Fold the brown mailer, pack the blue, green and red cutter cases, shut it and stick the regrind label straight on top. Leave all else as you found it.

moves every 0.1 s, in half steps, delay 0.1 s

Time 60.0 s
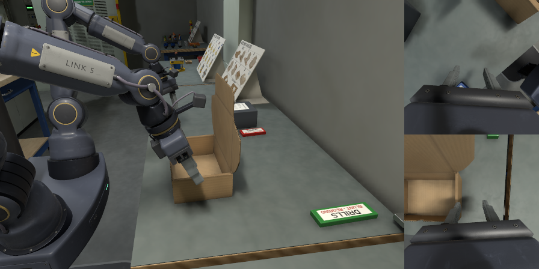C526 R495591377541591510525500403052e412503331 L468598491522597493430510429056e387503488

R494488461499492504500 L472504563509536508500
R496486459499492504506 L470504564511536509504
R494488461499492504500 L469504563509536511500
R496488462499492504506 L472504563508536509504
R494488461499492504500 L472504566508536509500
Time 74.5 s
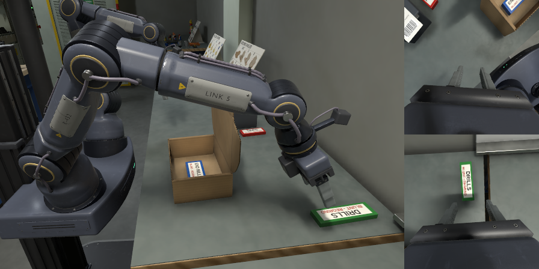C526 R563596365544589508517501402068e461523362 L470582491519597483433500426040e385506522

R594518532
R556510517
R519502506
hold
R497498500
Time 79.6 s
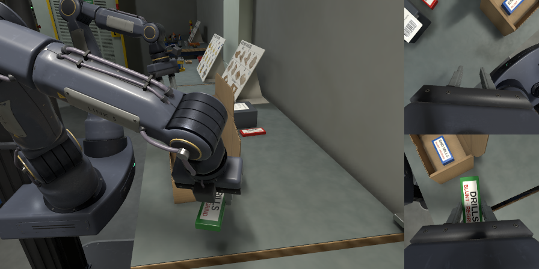C526 R503592358510588546598499481045e426512347 L470582491519597483433500426040e385506522

R467500602502478501500
R476500604500482500500
R480502605500482500500
R481502608500482500500
R481502608500484500500
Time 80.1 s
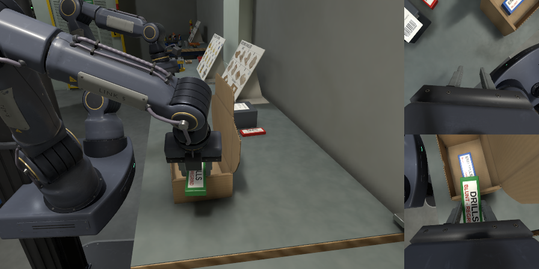C526 R494593384499588547600500501045e423509352 L470582491519597483433500426040e385506522

R480500605501484498500
R481500598501484498500
R489500559500490500500
R493498523
R499498502
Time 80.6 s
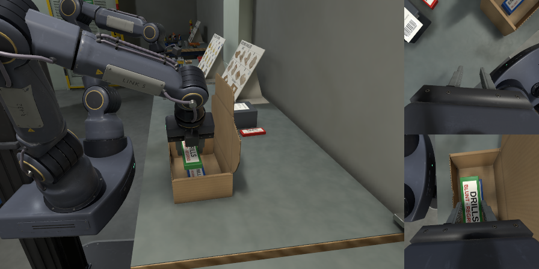C526 R490593409493589546599500515045e428509354 L470582492519597483433500426040e385506522

hold
R502502504
R508524533
R515548558
R514570552
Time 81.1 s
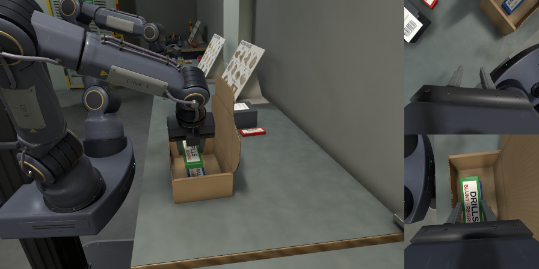C526 R491596412493589546599500515045e431510354 L470582491519597483433500426040e385506522

R506578527
R499566507
R498544499501500498517
R498520499
R498506499
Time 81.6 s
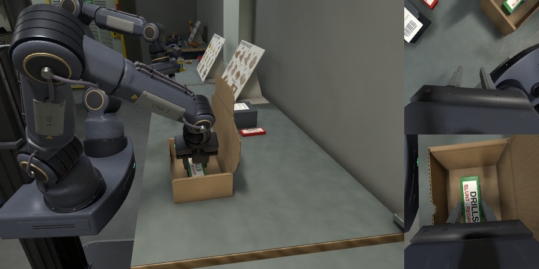C526 R493613419493588546599500515045e445517353 L470582491519597483433500426040e385506522

hold
hold
hold
hold
hold
R497458500 L540504497502488504503
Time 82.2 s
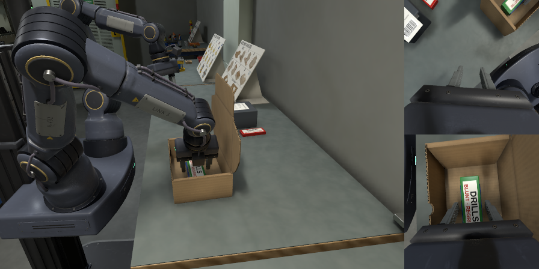C526 R493614419493588547599500515062e446517353 L470582491519597483433500426040e385506522

R496416499 L582508494502474507506
R496400489499504502500 L600510492502468510500
R494406473496510502495 L600510492503468508509
R492428445493520502500 L600510492503468508500
R489454419490530502491 L600510492502468507503
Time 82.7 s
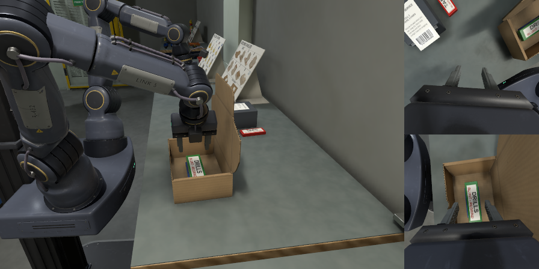C526 R492593415495589545599500510062e433510355 L491584490515598489452497412049e409503520

R489470403490534502500 L600510492502468507500
R487478399490536502496 L600510492503470508503
R487482396489536504500 L602510493503468508500
R487482399488536505496 L600510492503468508503
R487480399487536502500 L600510492502468507500
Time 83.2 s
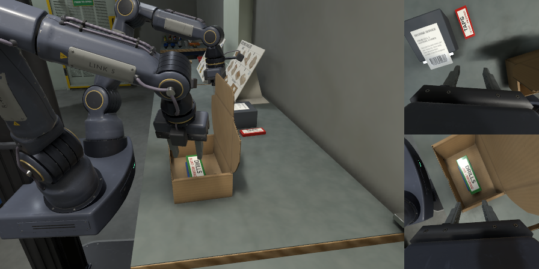C526 R490586389506593536598502478045e415504359 L518587488509599495480497402058e437507514

R487482402487534502496 L597510492503470505503
R486480398487536502500 L596514493505470507500
R488482404487534502500 L592526492503468508500
R492488440492522501500 L565554495502470507500
R496496480496508502500 L538574499502476504500
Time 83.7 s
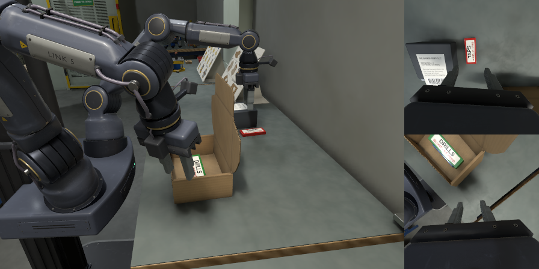C526 R487582364514596523586500449041e406502364 L544592486502600499508499400061e464523502

R497498500 L514552502502488501500
L503518500500496500500
hold
hold
L502528501500498500500
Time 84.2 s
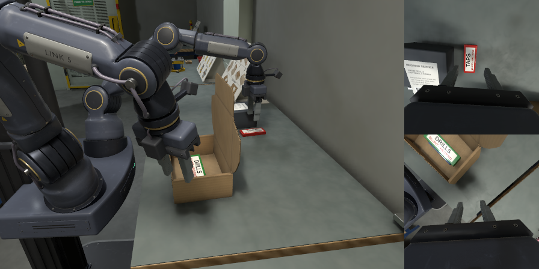C526 R487582363514597522585500448041e405502364 L547601486500600500517500401061e471530500

L502558501500496500497
L502568501500494500500
L500556503
L499546502
L499536502
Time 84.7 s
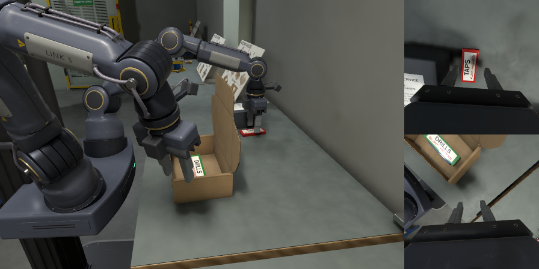C526 R487582363513597522585500448041e405502364 L547615486499600500520500402058e473533500

L497518500
L497506500
hold
L499498502498500499460
L499498502500500500460
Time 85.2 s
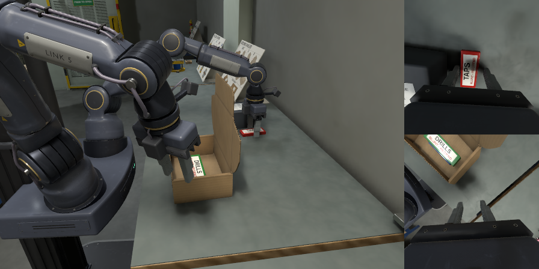C526 R487582363513597522585500448041e405502364 L548619486500600500520500402051e475535500

L497498500500500500460
L498498499500500500490
L497498500500500500490
L499498502500500500490
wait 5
L497460500
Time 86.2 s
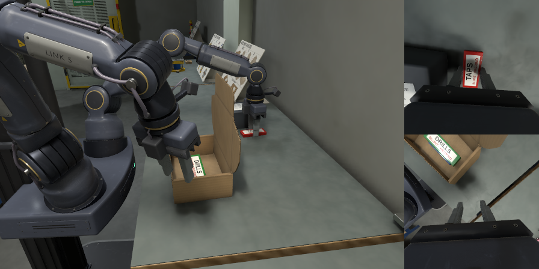C526 R487582363513597522585500448041e405502364 L548619486500600500520500402039e474535500

L497422500
L497402500
L497404503500502500500
L485416514500508500500
L471428528500518500500
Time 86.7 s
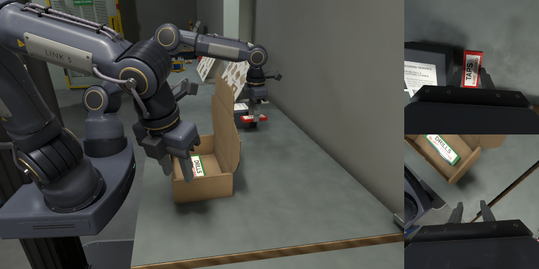C526 R487582363514597522585500448041e405502364 L547601486500600500519500402039e471530499

L453456539500528500500
L442482542500534500500
L433496532500538500500
L430496519500538500500
L427496508500536500500
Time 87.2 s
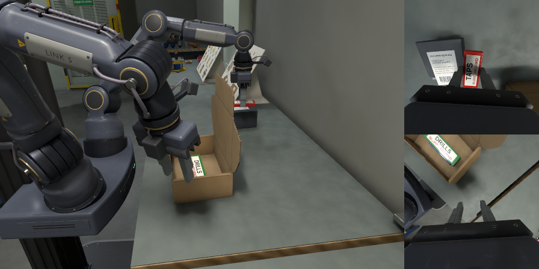C526 R487582363513597522585500448041e405502364 L535591495500600500494500400039e459519507

L425496501500536500500
L422498498500538500500
L422498496502536501500
L420498491502536501500
L420498489499538502500
